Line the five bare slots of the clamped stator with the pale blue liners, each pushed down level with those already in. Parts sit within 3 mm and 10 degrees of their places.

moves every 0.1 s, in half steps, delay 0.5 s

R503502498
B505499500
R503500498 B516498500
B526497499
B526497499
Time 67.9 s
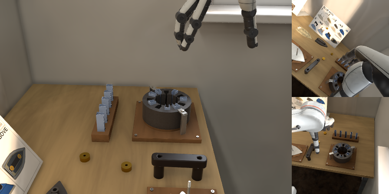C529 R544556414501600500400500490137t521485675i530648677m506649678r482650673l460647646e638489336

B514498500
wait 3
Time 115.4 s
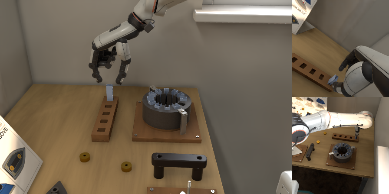C529 R471605467494600498400494502025t521535677i521599678m509562605r486557594l470556584e576510398

R502518496502502499500t500506500
R502518496t500506499i500496500
R502516496t500505500i500493500
R504512499t500504500
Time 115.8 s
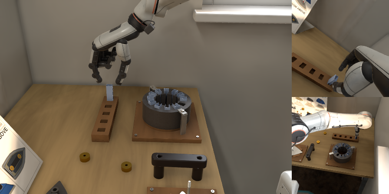C529 R471606468493600499400493502025t521535677i521599678m509562605r486557594l470556584e577510398

R503508498t500503500i500494500
Rt500505500i501493500
Ri501493500
Rt500504500i501493500
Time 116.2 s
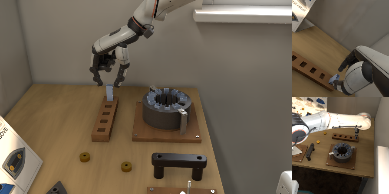C529 R471609467494600500400494502017t521542677i522596678m509562605r486557594l470556584e576510398

Rt500502499i500497499
Rt500506498i500494498m500500498r500500497l500500499
R503494498t501509497i501492497m500500495r500500496l501500496
R503482498r500500496
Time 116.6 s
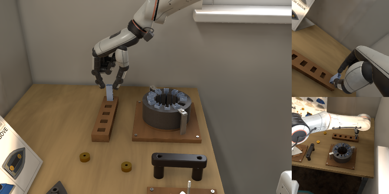C529 R471611467494600500400494502008t521547677i522589679m509562605r486557594l470556584e576510398

R503456498i501492498m500500495r500500496l501501496
R505434497m500500496r500500496l501501496
R507418495500506500500m500500496r500500496
R510416493500514500500m500500496r499501496l500501497
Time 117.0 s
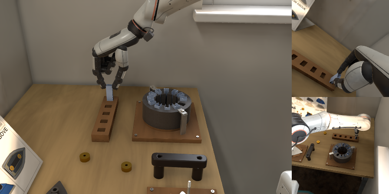C529 R471610467493600500400493502005t521548677i522585679m509562605r486557593l470556584e576510398

R518430488497528499500m500500496r499501496l500501497
R527452483497542499500m500500496r500501496l500501497
R528474481497548499500m500500496r500501497l500501497
R530490480496548498500t500508498m500501496r500502497
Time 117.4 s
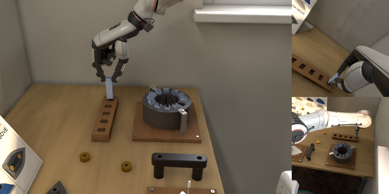C529 R471604467493600500400493502004t522549676i522585678m509562599r486557588l470556579e578508396

R528500481498546497500
R526500482499544498500
R526500482499544498500r499502499l500501499
R526502482499542498500
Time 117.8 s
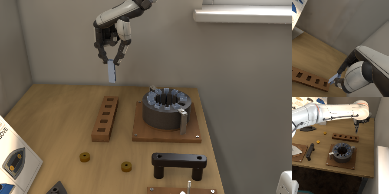C529 R474588466493600500402493519004t522549676i522585679m509563594r486558583l470558575e584500387

R525502483499542498500
R525502483499544498500
R528502481499546498500
R530502480497548499500
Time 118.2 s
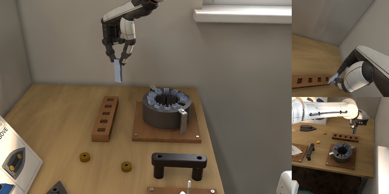C529 R480585462494600499418495557005t521549676i522585679m510564590r486559580l469559573e590494378

R533502477497556499500
R539504476496566498500
R541502474497570499500
R544504472497574499500
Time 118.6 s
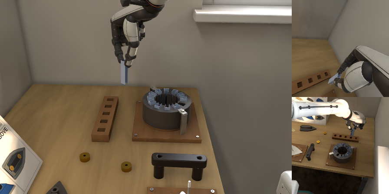C529 R486585459493600500441496581005t521549676i522585679m510564590r486561579l469560572e594492371

R544504472496574501500
R544504472496574501500
R544504472497576499500
R544504469497576499500
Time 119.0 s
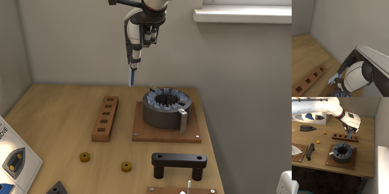C529 R493585454491600500481498598005t521549676i522585679m510564590r486561579l469560572e595490367

R542506469497574502500
R544506469498576501500
R544506469498576501500
R543504470498576501500
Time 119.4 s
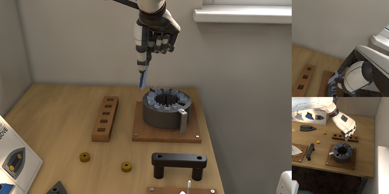C529 R502585449488599504537501593005t521549676i522585679m510564590r486561579l469560572e592491366

R543504470498576501500
R543506470498576501500
R541506472501574502500
R541506472501572502500
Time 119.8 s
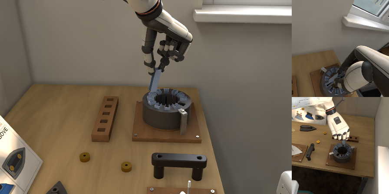C529 R511585444489599511582503557005t521549676i522585679m510564590r486561579l469560572e586493368

R536508475500564500500
R530512480499552498500
R519514485499534498500
R512512492498516501500
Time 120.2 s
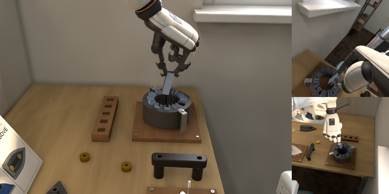C529 R520585438494598518600506502005t521549676i522585679m510564590r486561579l469560572e582496372

R507508495
hold
hold
hold
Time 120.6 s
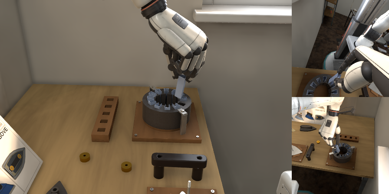C529 R527586434501598521591507460005t521549676i522585679m510564590r486561579l469560572e582497375

hold
hold
R503502498
hold
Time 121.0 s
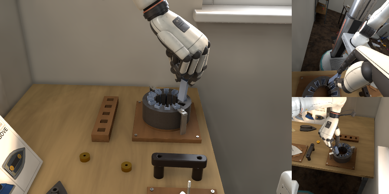C529 R529588433504598520586507450005t521549676i522585679m510564590r486561579l469560572e582497376

hold
R500510500499500496500
R499518503500500493500
R499520503501500494500
R502514499
R504506495
R504504492
R503502491
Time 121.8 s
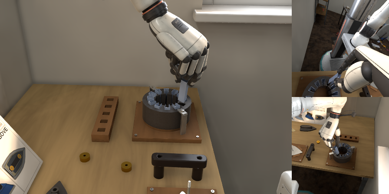C529 R529589433506598520586505450005t521549676i522585679m510564590r486561579l469560572e581497376

R503502491
R505502497496500501500t502508498
R505504507487500499500
R503510522477500499500
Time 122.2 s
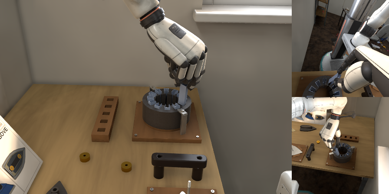C529 R529591433508598520587504450005t521549676i522585679m510564590r486561579l469560572e579499377

R500516532470500499500
R501524526474500498500
R501532516483500497500
R503538505
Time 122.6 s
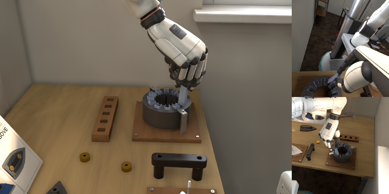C529 R529592432507598518587503450005t522548676i522585679m510564590r486561579l469560572e579498377

R503542501
R503540498501500502500
R503532498
R505520497
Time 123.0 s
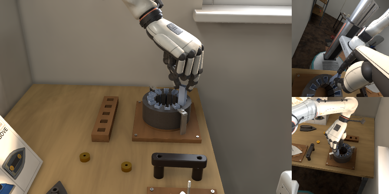C529 R529595437509600498586492450005t522548677i522584679m510564590r486561579l469560572e573505386

R505512497
R503506498
hold
hold
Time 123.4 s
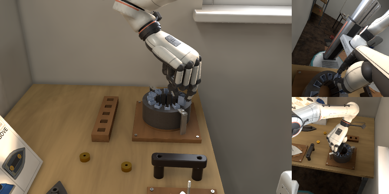C529 R529603438510599496586490451005t522548677i522584679m510564590r486561579l469560572e570509389

R503500498t500506499i501494498
R503498498t500502499i500498499
Rt500499500i500501500
R503498498t500499500i500501500
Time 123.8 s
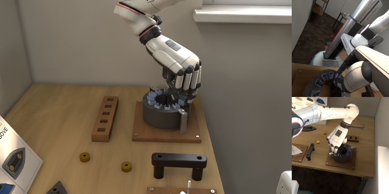C529 R529606438509600497586490451005t522548677i522584679m510564590r486561579l469560572e570509390

R503496498t501498500i500502500
R503492498t500498500i499502500
R507486495t500495500i499506500m500499502r500499502l500499502
R510482493t499490500i499510500m500501505l501496504
R520484486t500490500i500510500m499500507r500497508l500498506
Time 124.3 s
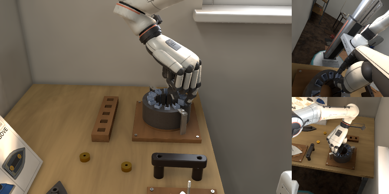C529 R529606438509600497586491451006t522548677i522585678m510564590r486561579l469560572e570509390

R529492482m500496508r500498506l502497505
R532500483m499498509l501499507
R529504485m500500507r500498505l501499506
R519508489m500502505l500501504
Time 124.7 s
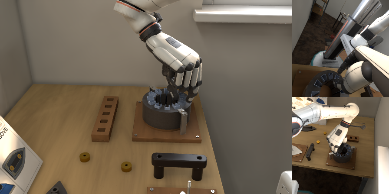C529 R529604438509600497586491451010t522545677i522587679m510564590r486561579l469560572e571508389

R510512493m500500503r500499504l501500502
R505512497r500500502l501500501
R505508497r500501502
Rr500501502
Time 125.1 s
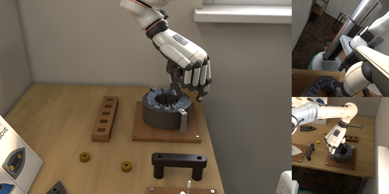C529 R534602435509600497586491451024t522535677i522598679m509561600r486558587l470555580e575504386

R503504498
hold
hold
R502496496t499498500i499502499
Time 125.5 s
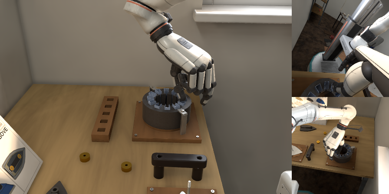C529 R536604434509600497586491451025t522534677i522599679m509562605r486556592l470556584e576503386

R503484493t499491500i499507500
R505456482t500486500i500513500
R507430464t500484500i500515500
R509416436t500490500
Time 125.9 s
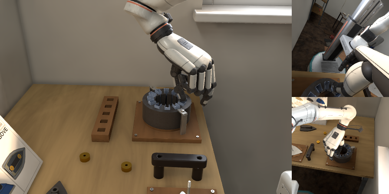C529 R536604434509600497586491451025t522535677i522599679m509561605r486557594l470556584e576503386

R511412414t500495500
R510426420
R508448438
R505474462
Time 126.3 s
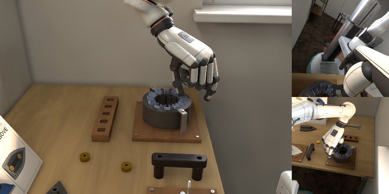C529 R536597432509600497586491451041t521524677i521609678m509561605r486557594l470556584e578502384

R503494483
hold
hold
R505502497
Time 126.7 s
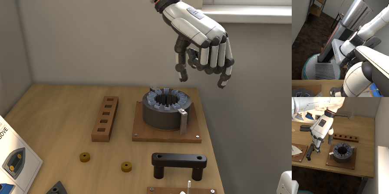C529 R538580417508600498587492451052t521516677i521616678m509561605r486557594l470556584e587494373

hold
hold
hold
hold
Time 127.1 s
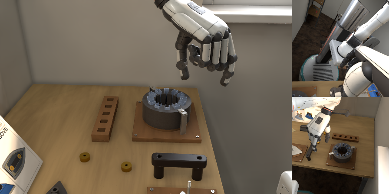C529 R538577413509600497586491451052t521516677i521616678m509561605r486557594l470556584e589493371

hold
hold
hold
hold
